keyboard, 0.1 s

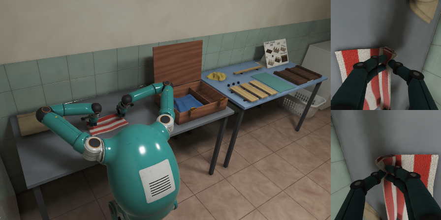R -261 1094 1556, -31 82 48, 45 57 -68, 0, tips 0 -9 146, 12 7 146, -12 6 146. L -436 1094 1424, -31 83 46, -45 -56 70, 3, tips 0 14 146, 12 -6 147, -12 -7 146. Base. Camera 1153, 4 55 83, 100 -8 0

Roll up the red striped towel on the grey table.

R> d2 f2 s4 i1 j1 L> d3 f2 s3 i1 j1 x3
